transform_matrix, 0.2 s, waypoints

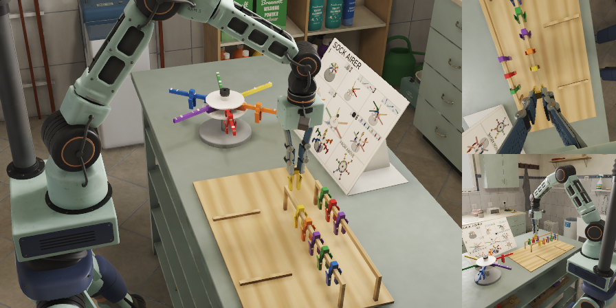R 546 -23 1032, -1 0 -100, -100 1 1, 14. Base. Camera 3 -1294 1980, 24 80 -55, 96 -28 0
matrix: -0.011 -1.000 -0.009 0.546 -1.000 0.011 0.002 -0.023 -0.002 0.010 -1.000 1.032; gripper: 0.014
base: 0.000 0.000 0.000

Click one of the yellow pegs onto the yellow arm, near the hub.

matrix: -0.007 -1.000 -0.001 0.546 -1.000 0.007 0.007 -0.023 -0.007 0.001 -1.000 1.032; gripper: 0.000
base: 0.000 0.010 0.000
